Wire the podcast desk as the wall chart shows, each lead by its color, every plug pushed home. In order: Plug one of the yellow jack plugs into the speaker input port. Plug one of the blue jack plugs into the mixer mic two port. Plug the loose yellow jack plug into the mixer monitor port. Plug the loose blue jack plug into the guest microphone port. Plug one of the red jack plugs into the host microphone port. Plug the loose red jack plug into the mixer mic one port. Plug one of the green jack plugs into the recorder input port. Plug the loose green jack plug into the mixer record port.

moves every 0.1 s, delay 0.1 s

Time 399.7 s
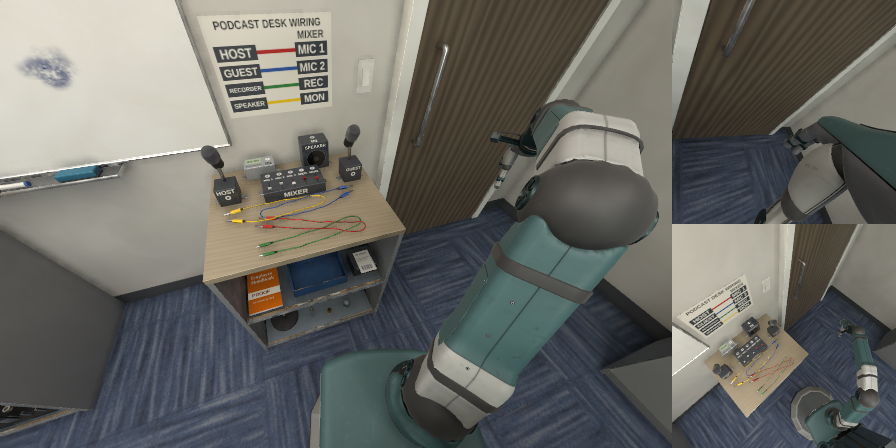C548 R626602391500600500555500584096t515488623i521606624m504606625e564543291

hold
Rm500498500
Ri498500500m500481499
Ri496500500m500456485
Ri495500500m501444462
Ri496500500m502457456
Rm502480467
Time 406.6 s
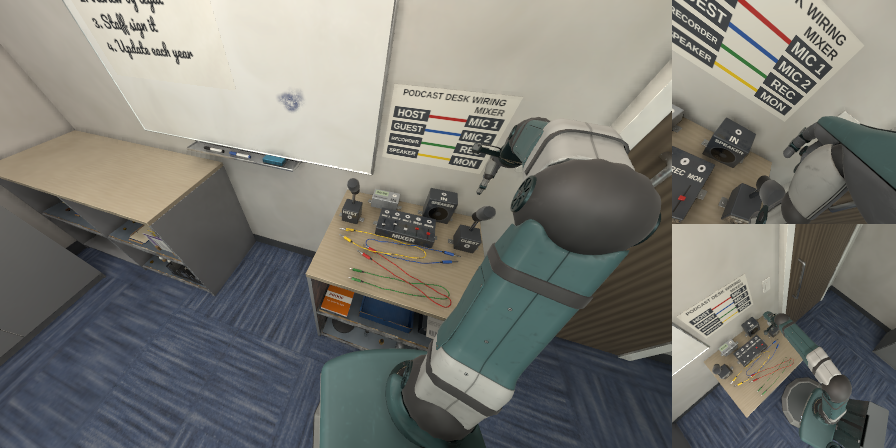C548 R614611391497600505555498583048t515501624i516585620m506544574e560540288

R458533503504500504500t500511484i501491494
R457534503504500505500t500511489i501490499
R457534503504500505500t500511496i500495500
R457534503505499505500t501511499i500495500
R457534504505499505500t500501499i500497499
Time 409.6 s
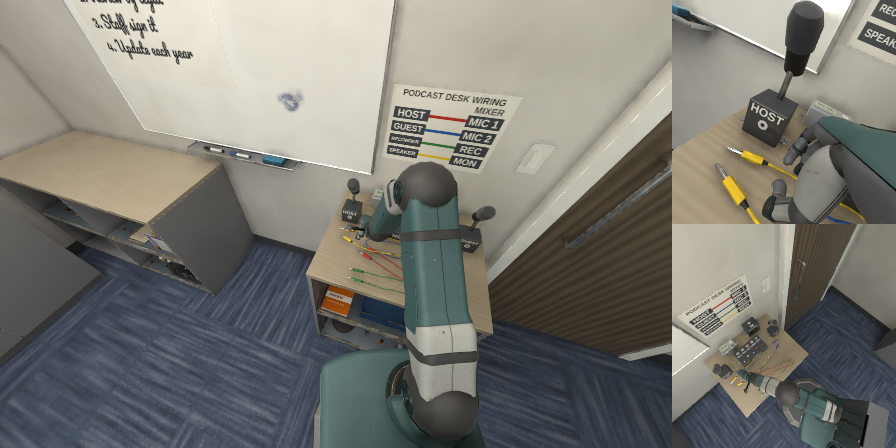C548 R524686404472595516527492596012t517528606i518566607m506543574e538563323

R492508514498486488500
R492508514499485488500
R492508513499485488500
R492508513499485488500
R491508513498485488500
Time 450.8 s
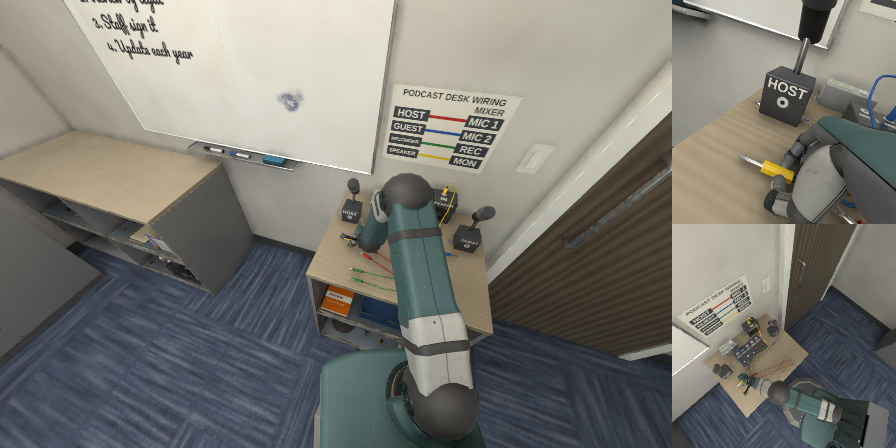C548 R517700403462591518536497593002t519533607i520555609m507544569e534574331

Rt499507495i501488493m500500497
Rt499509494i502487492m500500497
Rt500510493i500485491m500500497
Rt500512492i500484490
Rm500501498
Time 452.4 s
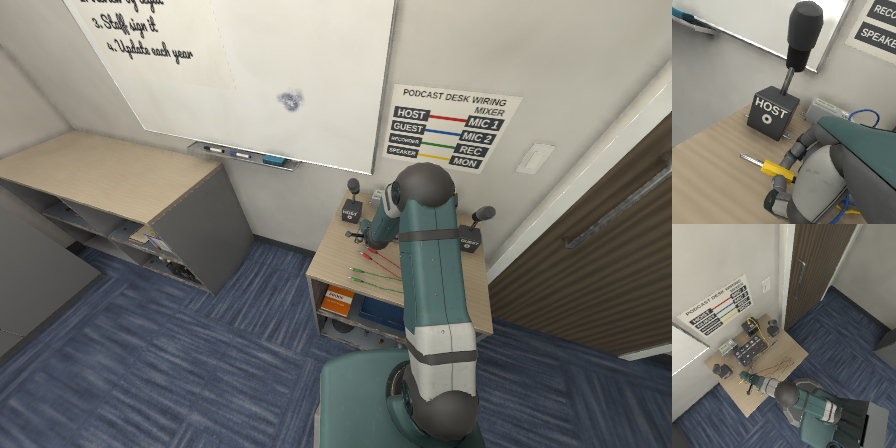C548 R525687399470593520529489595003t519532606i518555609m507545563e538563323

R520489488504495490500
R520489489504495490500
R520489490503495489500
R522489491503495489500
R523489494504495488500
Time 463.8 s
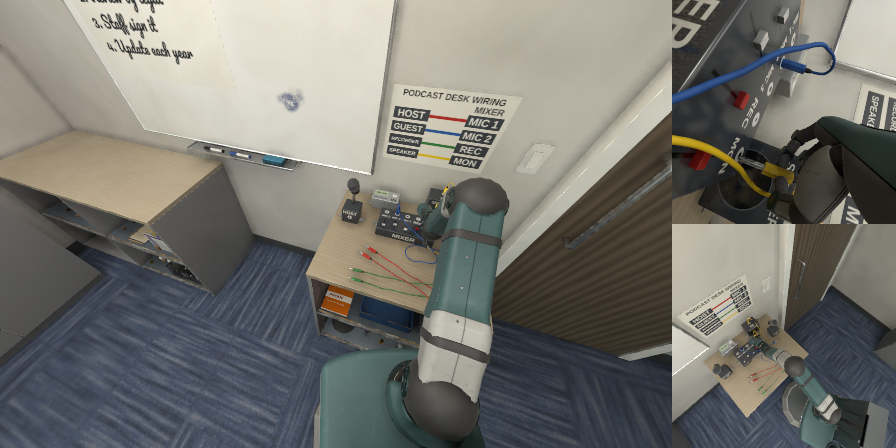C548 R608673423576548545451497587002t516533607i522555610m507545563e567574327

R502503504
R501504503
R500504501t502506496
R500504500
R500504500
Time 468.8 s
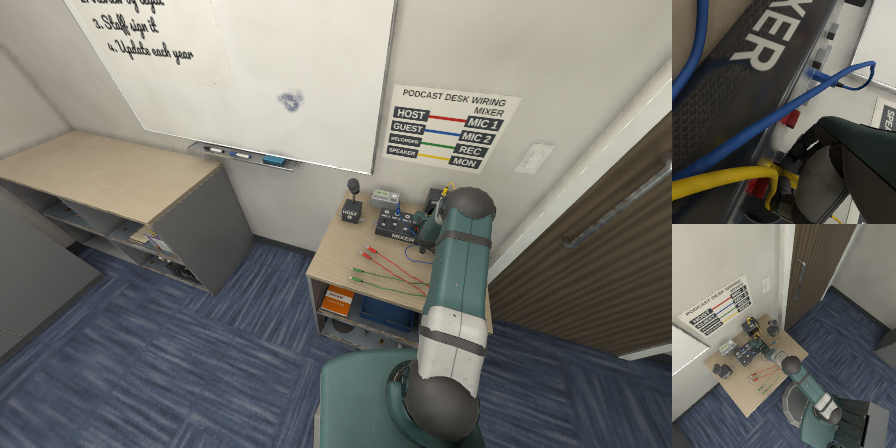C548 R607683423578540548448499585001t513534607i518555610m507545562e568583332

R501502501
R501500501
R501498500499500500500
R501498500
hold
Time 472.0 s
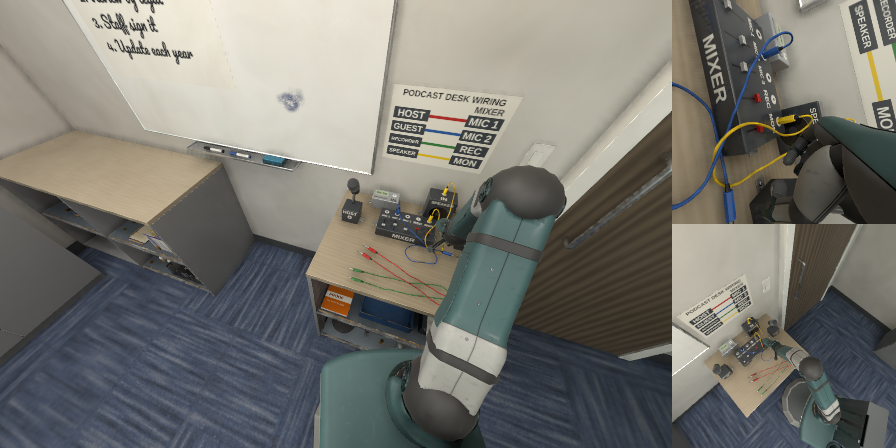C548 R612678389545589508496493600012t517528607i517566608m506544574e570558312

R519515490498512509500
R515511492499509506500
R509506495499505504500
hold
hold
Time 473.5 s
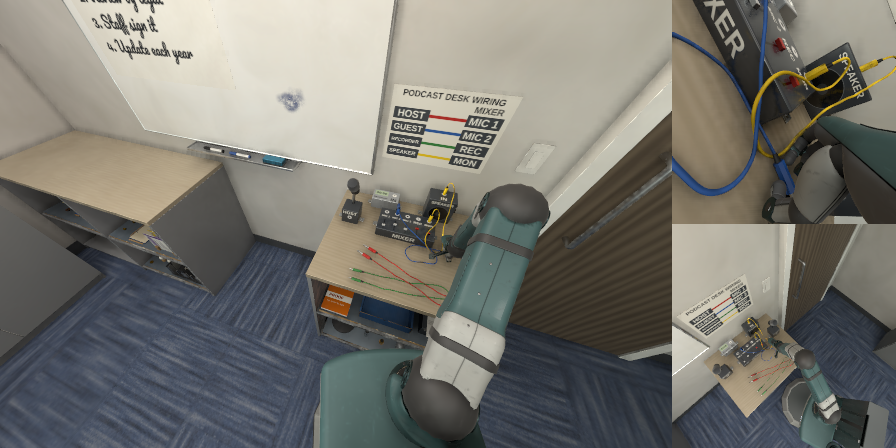C548 R618700385530595497516498599013t517527607i517566608m506544574e579572320

hold
Rt501505500i501495500
hold
hold
Ri500495500
Ri500495500
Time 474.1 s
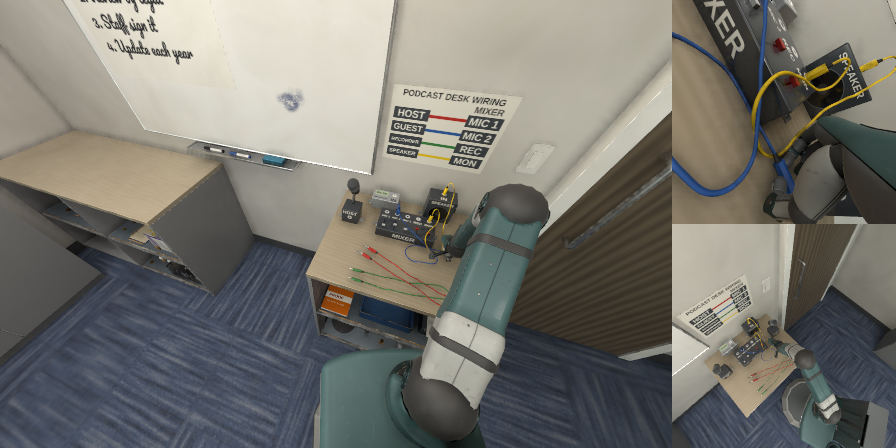C548 R618699385530595497516498599006t518531607i518562608m506544574e579572320

Rt500502500
Rt500500499i500498499
Rt501507497i502493497m500500497
Rt501512494i502488494
Rt502514493i503487493m500500497
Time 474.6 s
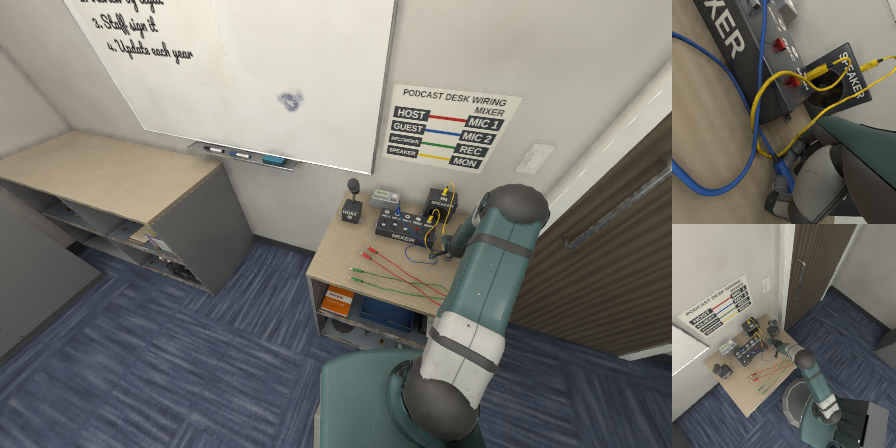C548 R618700385530595497516498599003t518533606i519558607m506544573e579572320

Rt501510496i502491496m500500497
Rt501506498i501494498m500500497
Rm500500497
Rt501507497i501493497m500500497
Rt501509496i501491496m500500497
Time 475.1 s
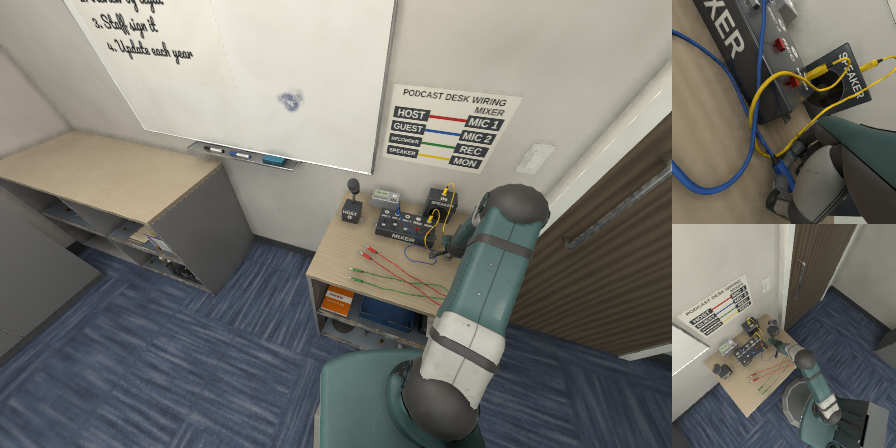C548 R618699385530595497516498599002t517534606i519557608m506544568e580572320

Rt501510495i502490495m500500497
Rt502512494i502489494m500500497
Rt501510495i502490495m500500497
Rt501512494i501489494m500501498
Rt502513493i501487493
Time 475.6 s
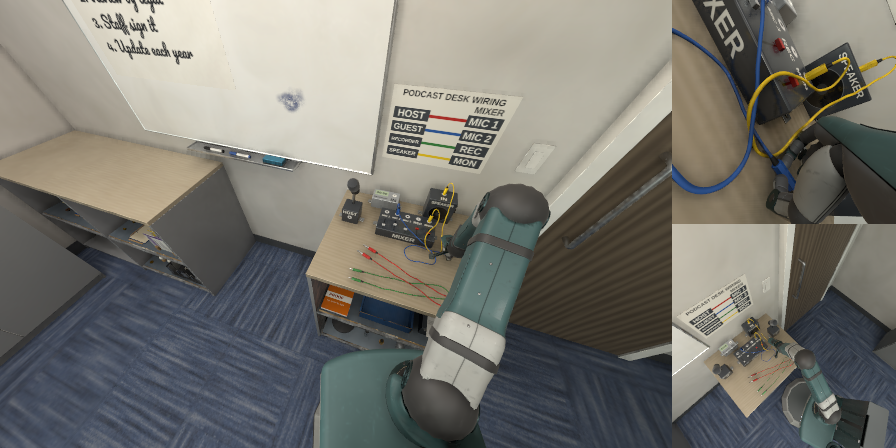C548 R618699385530595497516498599002t517534606i520557608m506544564e579572320

Rt502515492i502486492m500501499
Rt502513493i502487493
Rt503515492i502486492
Rt503514493
hold
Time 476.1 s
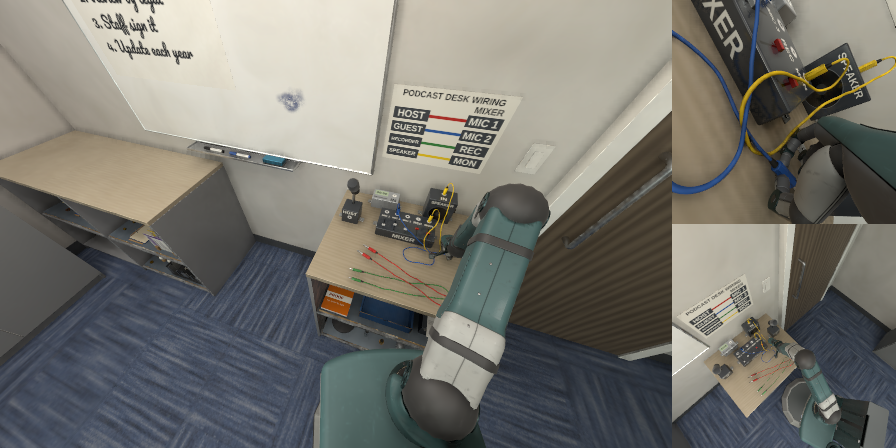C548 R618699385530595497517497599001t516535606i521557608m506545563e579572320

R501499499
R501490499
R501481499498498499500t503513494i503488493
R500480496495493496500t502508496i502492495
R500486493492489494500t502507497i502493496
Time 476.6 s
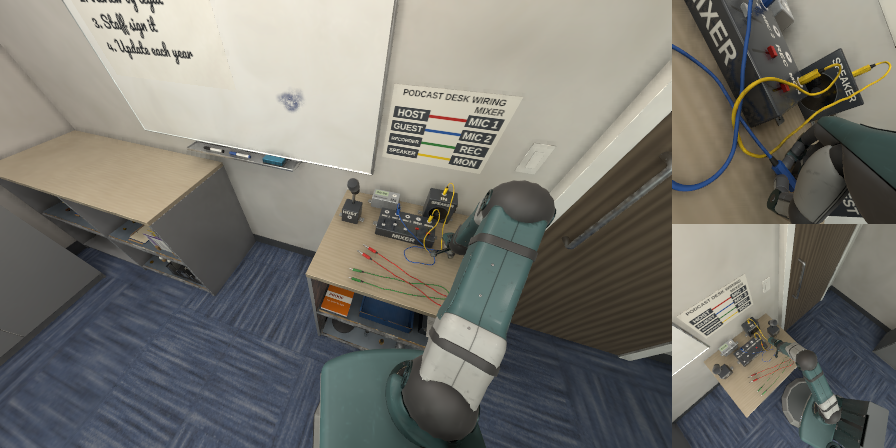C548 R618694384531595496514500599002t517534606i518557608m506545563e578569318

R501494491490487493500
R502500490490486493500
R501502490490486493500
R501502490490485493500
R501502490490485493500
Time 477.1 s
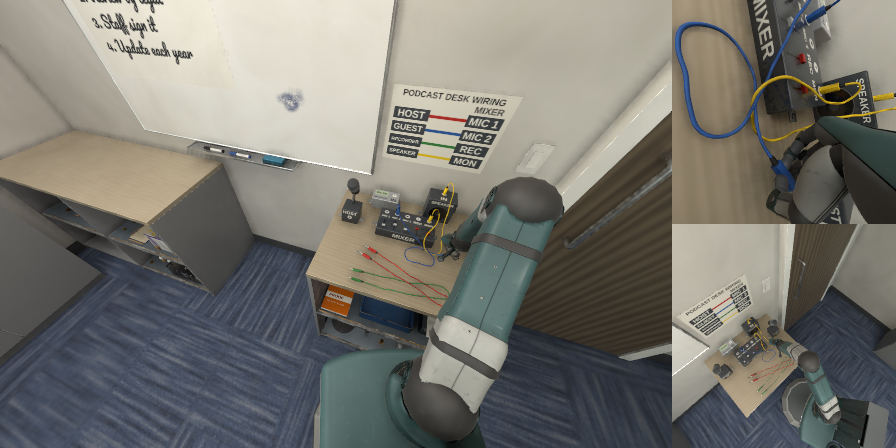C548 R619692379545588489490517598002t517534606i520557608m506545563e577565316

R501503490490485494500
R501503490490485494500
R501503490490485494500
R501502489490485495500
R502502489491485495500
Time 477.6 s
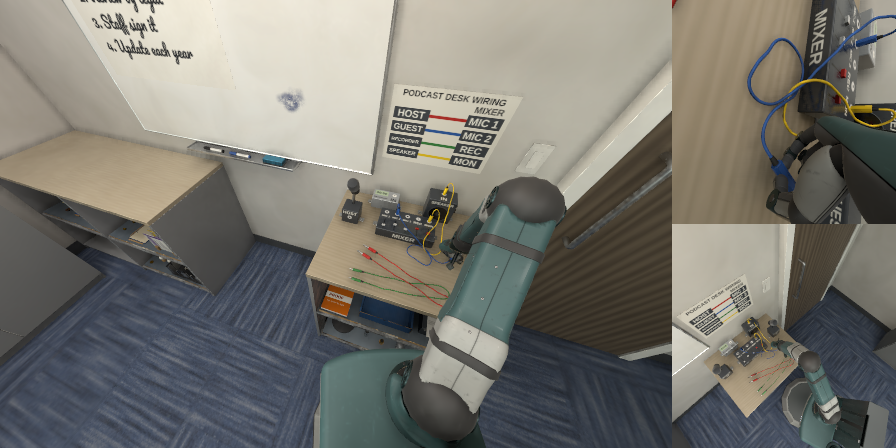C548 R620693374559580489466537586002t517534606i520557608m506545563e577565315

R502503489491484495500
R501503489491484495500
R502503489491484496500
R502502488491484496500
R502502488491484496500
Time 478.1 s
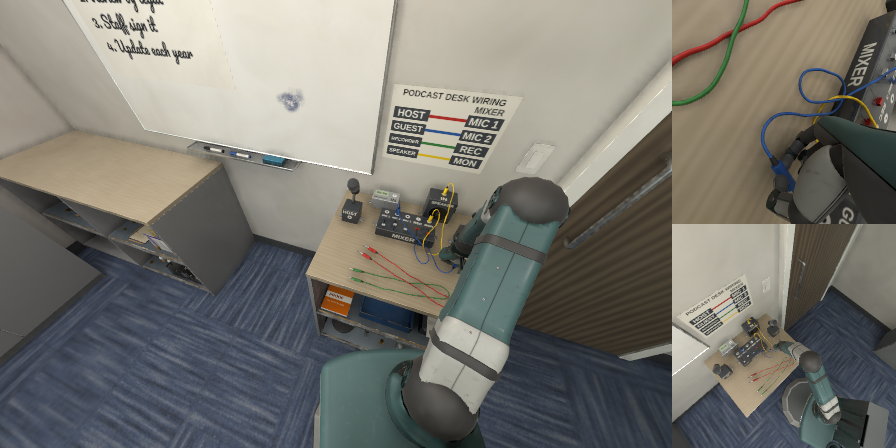C548 R621695368568573495447554565002t517534606i520557608m506545563e578565314

R502502488491483496500
R503503489492484497500
R504503492492485497500
R505503499494488498500i500492496
R505503504496493499500t502510495i501491495
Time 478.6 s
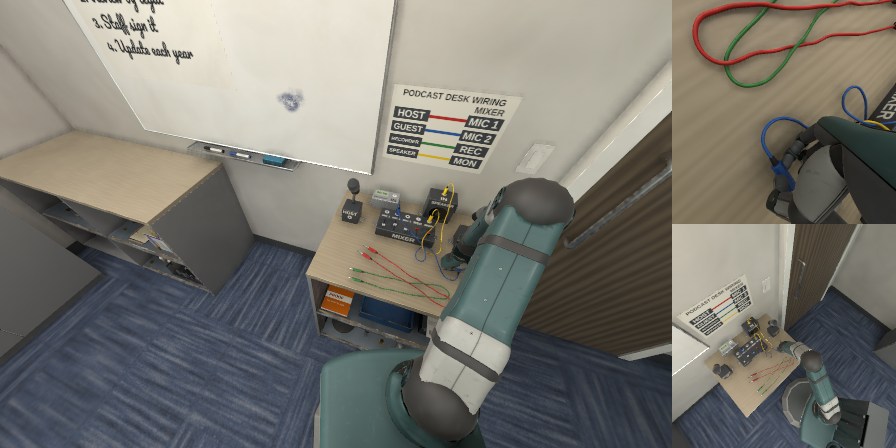C548 R623695364572569506435565539002t517534607i519557608m506545563e579564314

R505503504498497500500t502512494i501490495
Rt502513493i502489494
R503502500t502515492i502488493
Rt502516491i503487492
R504502501500500500500
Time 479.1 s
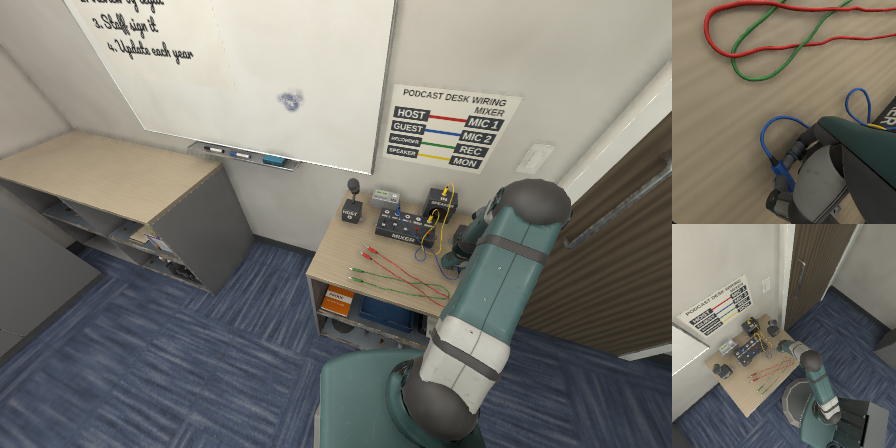C548 R623695366572569508433566534002t517534607i520556608m506545563e579565314

R508499503497498501500
R515494510495497502500
R519490516493496503500t503513493i503488493
R520488518492494503500t502509496i501492496
R516491518494495502500t502507496i501494496
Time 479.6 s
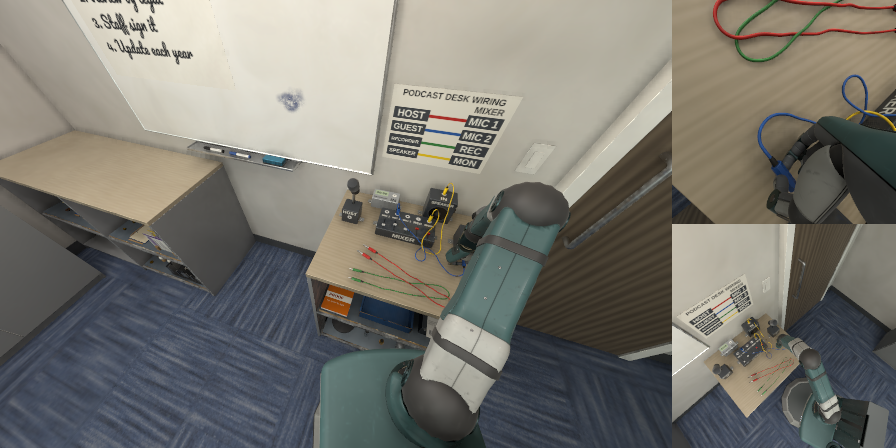C548 R629692370569572506429566524002t517534606i518556608m506545563e581568315

R510496515497498501500t502509495i502492495
R505498509t502511494i502490494
R502499503500500500500t501507496i501493496
R500500500
Rt501507497
hold
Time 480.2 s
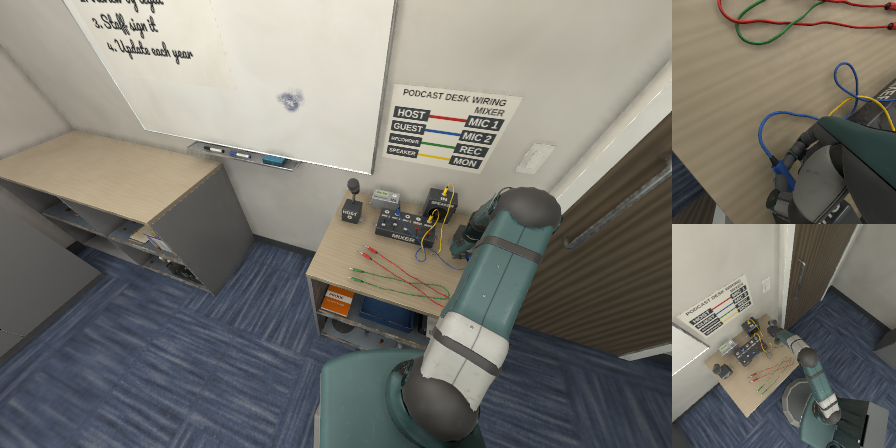C548 R633690376567574505427566518002t517534606i518557608m506545563e583572318

hold
R501500501499500501500
R502501503497501502500
R502501504497502502500
R502501505
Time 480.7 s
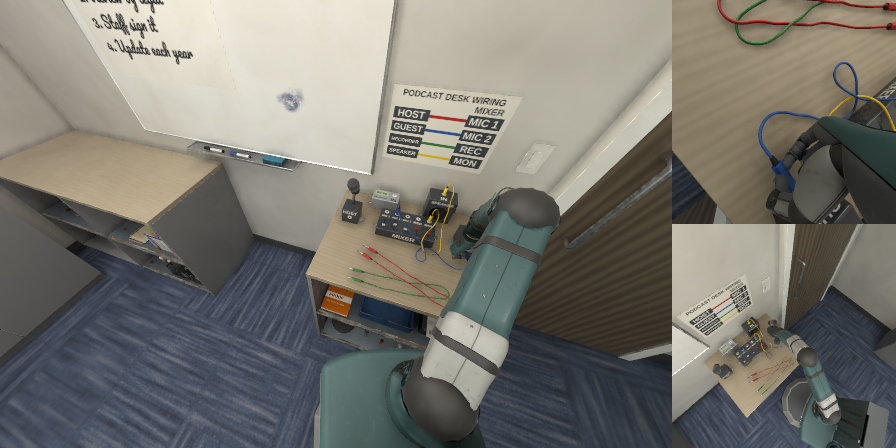C548 R633691376566575503426565517002t517534606i518557608m506545563e584573318

R501500505
R501500505
R501500503
hold
R500500500
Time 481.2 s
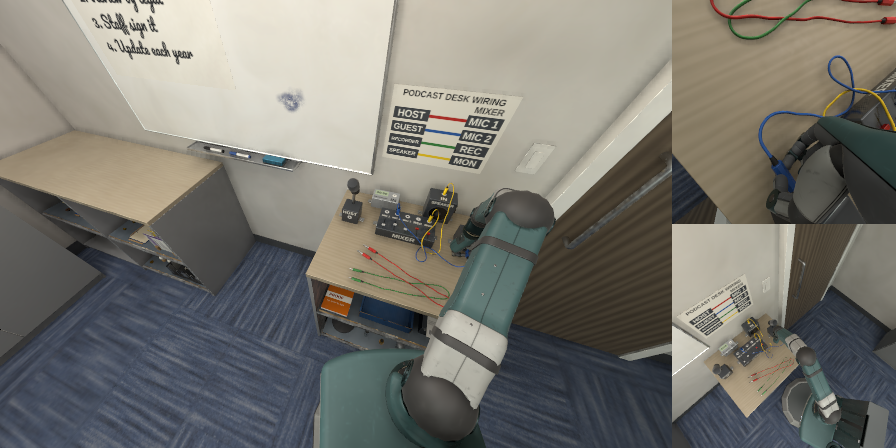C548 R634691378566575501426565517002t517534606i518557608m506545563e584576320

hold
hold
R500500501501498499500t501511494i502489494
R501499503503496497500t502513493i503488493
R501499504504495496500
R501499505504495496500
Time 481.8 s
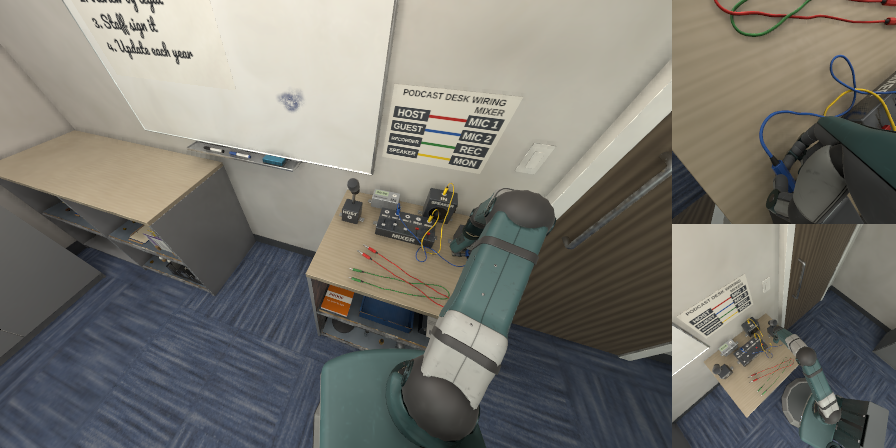C548 R634691379567574505426566517002t517534606i518557608m506545563e584575319

R502500507503496497500t501516491i501486491
R504500510t501519489i501483489
R505500512t501521487i501481488
R505499513t502523485i504479486
R505498515t502525483i505477483
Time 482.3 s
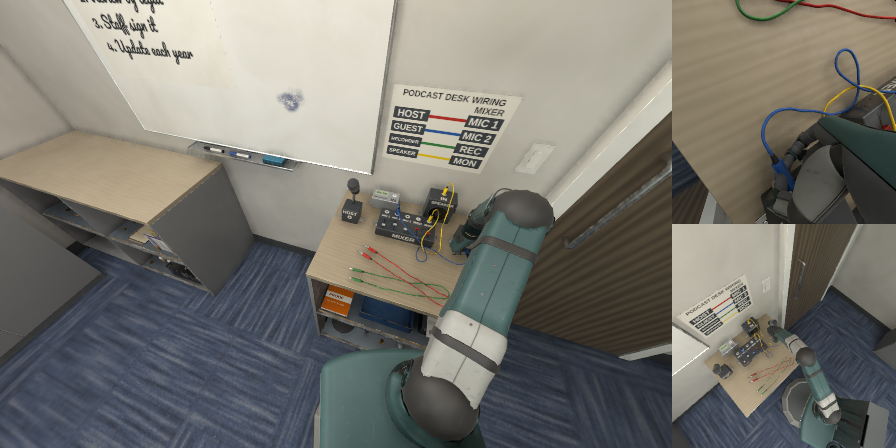C548 R636691383569571511428568516002t519534606i519557608m506545563e584576320

R505499514t503526482i505476482
R504498511t502526482
R504498510t502525483
hold
R503498509501500499500
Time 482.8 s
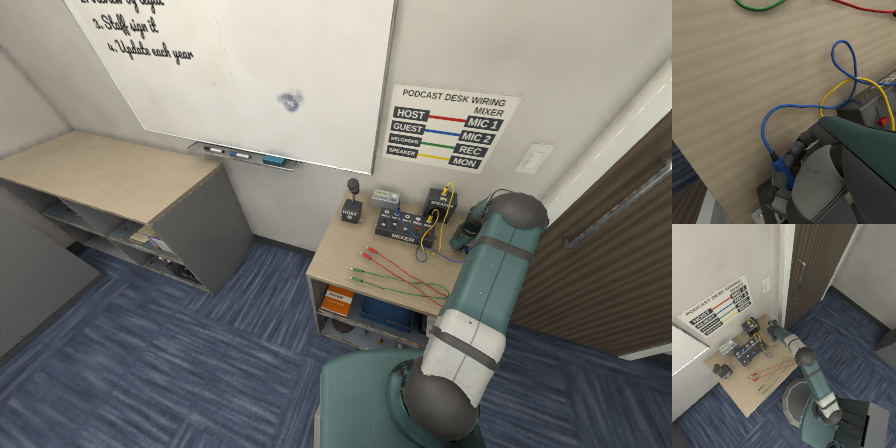C548 R637691386569571511428567515001t521535605i519557608m506545563e584578322

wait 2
R502498506
R501498503
R500498500
R499498498
hold
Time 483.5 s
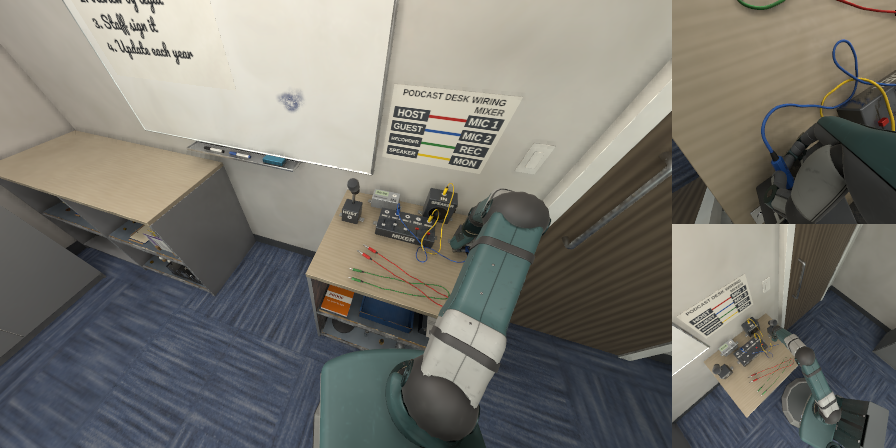C548 R637691385570571512428568515001t521535605i519557608m506545563e584577321

R499499500500501500500
hold
R499499499
hold
R499499500t501519488i504481486
Rt500507496i501492496
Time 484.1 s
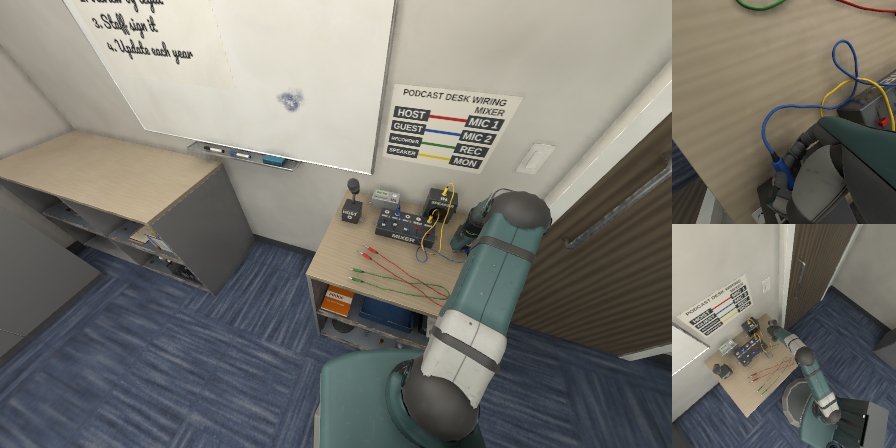C548 R637691385570571512428568516001t520535606i518557609m506545563e584577320

Rt500499500i500501500
Rt500497500i500503500
Rt500495500i499504500
Rt499491500i499509498m500499505
Rt498492501m500499506
Rt498497501i499504499m500500506
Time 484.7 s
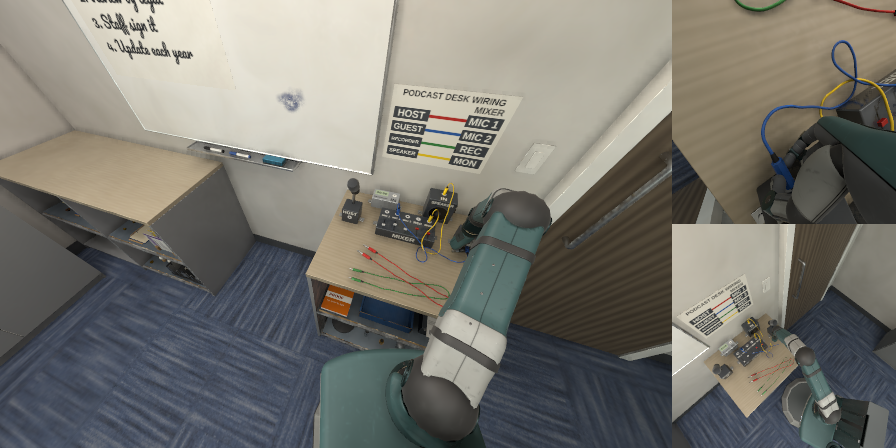C548 R636691385570571512428568516009t519530606i518562609m506545563e584577321

R499498499t499501500m500500506
R492493497i500499500m500500505
R485487496501500500500m500499505
R478485495502505501500
R474485496504511502500
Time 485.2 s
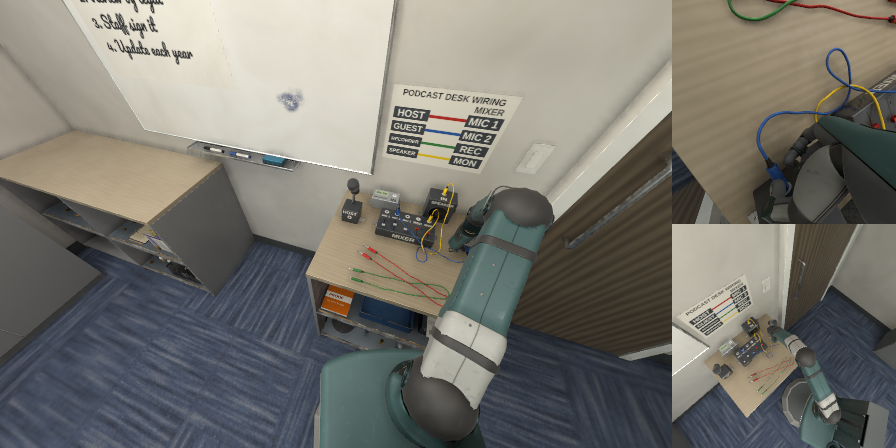C548 R633688384570571512428568516013t518527606i517567608m506544573e582573319

R475489499506514502500
R478493501507516503500
R479494501507517503500
R479495501507517504500
R479495501507517504500
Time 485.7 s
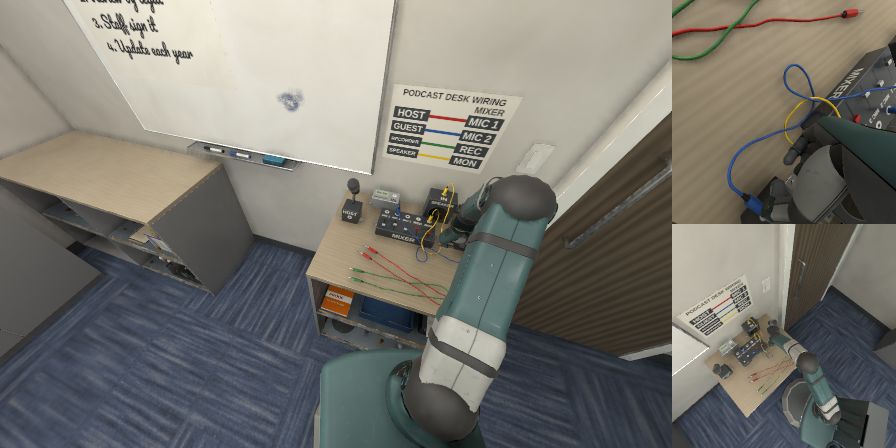C548 R621682382568573502433562542013t518527606i517567608m506543574e574564316

R479496502507517505500
R480496501507517505500
R480497501507516505500
R480497501507516505500
R480498501507516506500
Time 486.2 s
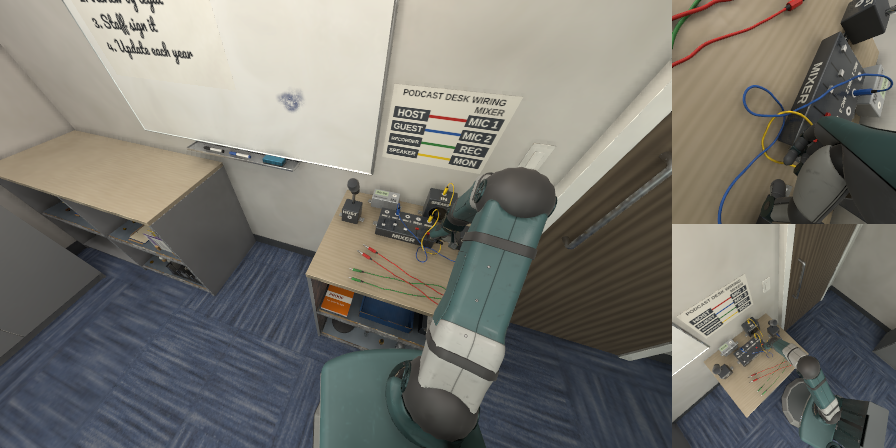C548 R609680382561579491446549569013t518527606i517567608m506543574e569560314

R480498501508516506500
R480499500508516506500
R480499500508516507500
R481499501507516507500
R481499500507515508500
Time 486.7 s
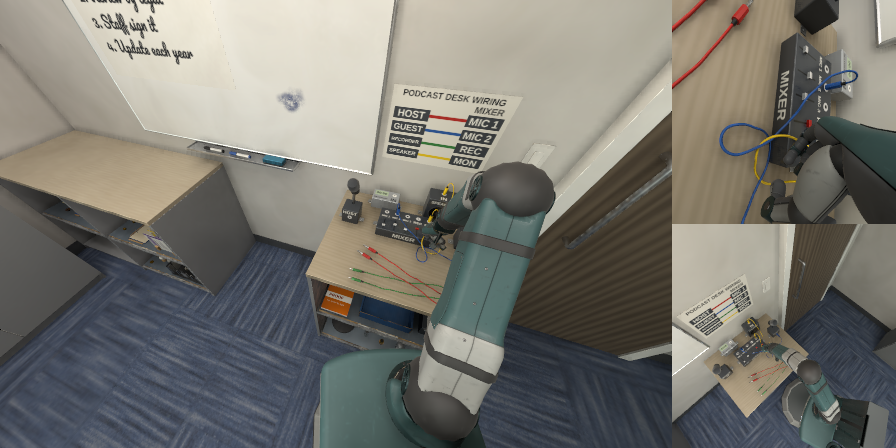C548 R599680382547587487466532588013t518527606i517567608m506543574e565556312

R481499500508515508500
R481499500508515508500
R481500500508515509500
R481500500508514509500
R481500499507514509500
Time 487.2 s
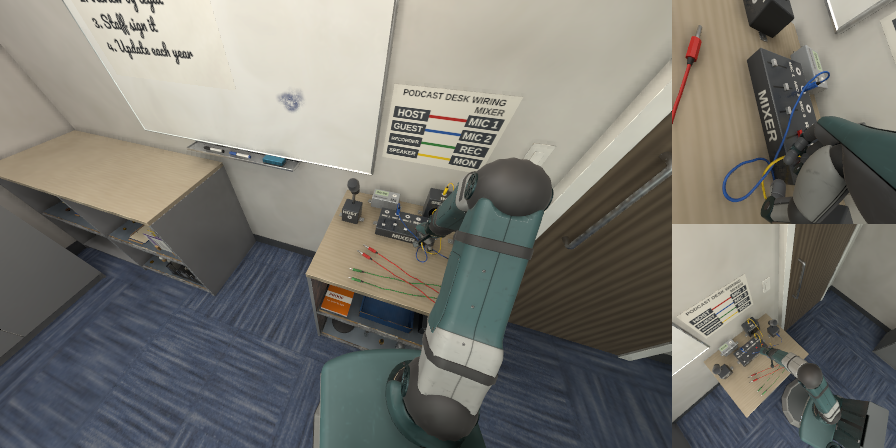C548 R588680382530595488490515598013t518527606i517567608m506543574e562554311

R481500499507514510500
R481500499508514510500
R481501499508514510500
R481501499508513510500
R481501499508513511500
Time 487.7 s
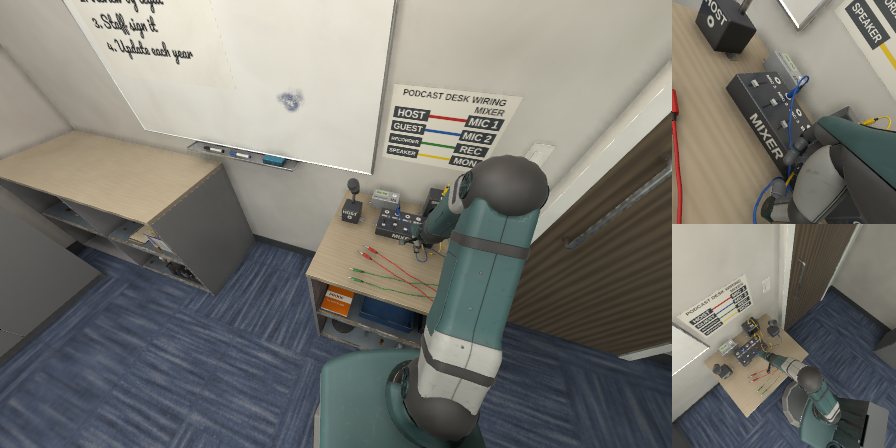C548 R577680382510599497515501599013t518527606i517567608m506543574e558552310

R481501499507513512500
R481501499507513512500
R481501499507512512500
R481501499507512512500
R481501499508512512500
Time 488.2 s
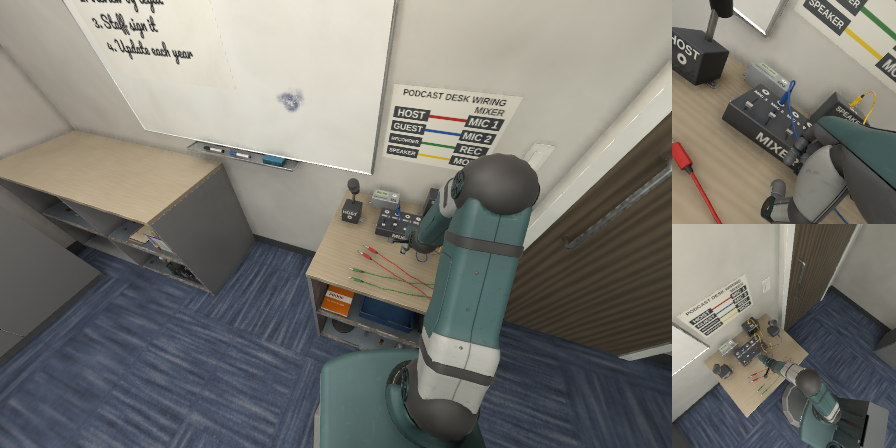C548 R566680382489599511539494592013t518527606i517567608m506543574e555552310

R481502498508512513500
R481502498507511513500
R481502498506510513500
R482502498506510513500
R486502499505508511500
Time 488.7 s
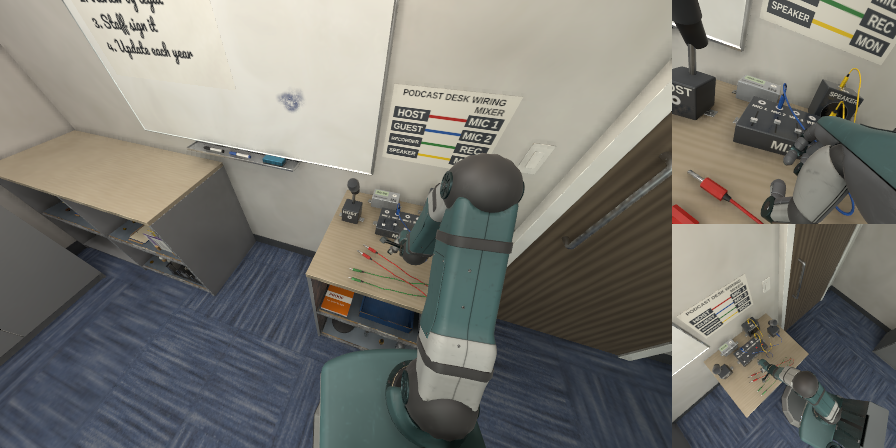C548 R556681381470591528559494581013t518527606i517567608m506543574e552553312

R491501500503505507500
R495500500502502504500
hold
hold
hold
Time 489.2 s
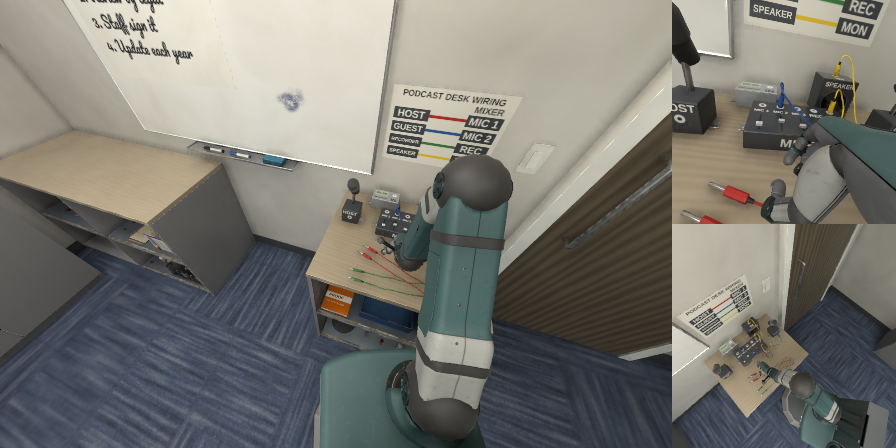C548 R551681381462585536566497575013t518527606i517567608m506543574e551554314

R498502502499497498500t499498500i500502500
R495505503498494495500
R493508505496491493500
R491510506495488491500
R490510507495487490500
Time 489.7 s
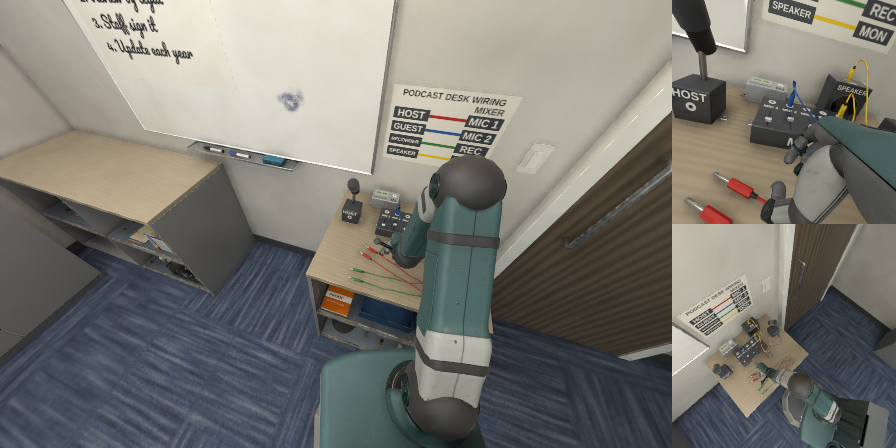C548 R549684383466590529558496581015t517526606i517568608m506543574e550555315

R490511506494486490500
R490511506494486490500
R489511507495486490500
R489511507495486490500
R490512506496486491500
